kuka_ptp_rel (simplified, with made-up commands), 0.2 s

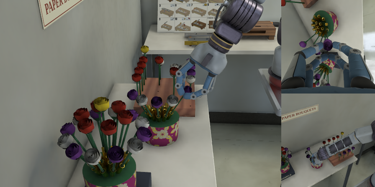R joints -54 18 115 -44 35 -74, 700 388 163, 51 2 -86, -82 32 -48, 20, tips 19 -18 146, 18 18 146, -18 7 143, -18 -8 143. Torso joints 370. Camera 705 1178 575, 14 -87 -47, -99 -13 -5

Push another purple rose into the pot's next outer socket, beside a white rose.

PTP_REL {A1 -0.35, A2 -0.63, A3 -0.54, A4 1.07, A5 1.03, A6 -1.03}
GRIP(21.4)
SET_thumb({thumb_x 0.0, thumb_y -1.0, thumb_z 0.3})
SET_index({index_x 0.0, index_y 1.1, index_z 0.5})
SET_middle({middle_x 0.0, middle_y 1.0, middle_z 0.0})
SET_ring({ring_x 0.0, ring_y -1.0, ring_z 0.1})
